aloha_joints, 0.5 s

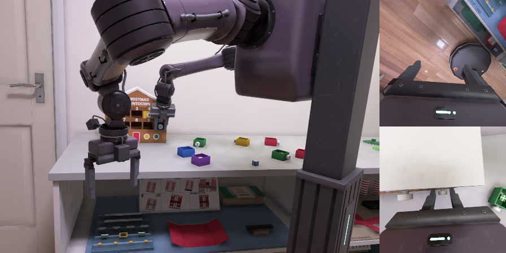R joints 78 3 -100 32 -62 -21 -27, 711 -151 86, 37 -24 -90, -57 -82 -1, 35. L joints -52 73 29 124 -75 -22 110, 270 389 71, 0 0 -100, 0 -100 0, 110. Torso joints 767. Base. Camera -323 771 372, 66 -72 -20, -73 -68 6
[-0.901, 1.278, 0.502, 2.162, -1.316, -0.382, 1.919, 1.00, 1.370, 0.060, -1.749, 0.558, -1.079, -0.358, -0.475, 0.32, 0.767, 0.000, 0.000, 0.000]

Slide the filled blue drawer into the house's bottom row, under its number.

[-0.902, 1.276, 0.504, 2.163, -1.317, -0.383, 1.919, 1.00, 1.377, 0.147, -1.724, 0.755, -1.121, -0.431, -0.350, 0.32, 0.767, 0.000, 0.000, 0.000]
